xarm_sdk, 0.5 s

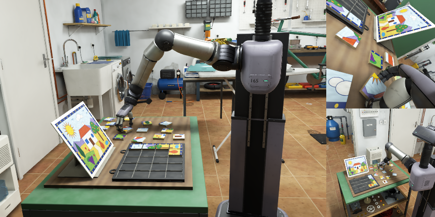R 241 -589 830, 0 0 -100, 93 -37 0, 46, tips 13 10 105, 20 68 105, 5 69 105, -8 34 51. Base. Camera 1337 -6 1266, -91 -32 -27, -33 94 -4
arm.set_servo_cartesian([240.9, -589.4, 830.3, -179.9, 0.3, 68.4])
arm.set_gripper_position(481)
arm.move_thumb(12.5, 10.4, 104.7)
arm.move_index(20.1, 68.5, 105.3)
arm.move_middle(5.3, 68.6, 104.9)
arm.move_ring(-8.2, 33.8, 51.4)
base.move(0.0, 0.0, 0.0)

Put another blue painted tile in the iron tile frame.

arm.set_servo_cartesian([313.3, -538.5, 863.8, -179.9, 0.3, 56.0])
arm.set_gripper_position(323)
arm.move_thumb(12.8, 21.6, 103.6)
arm.move_index(19.7, 62.7, 105.0)
arm.move_middle(5.2, 62.2, 103.9)
arm.move_ring(-8.2, 33.9, 48.8)
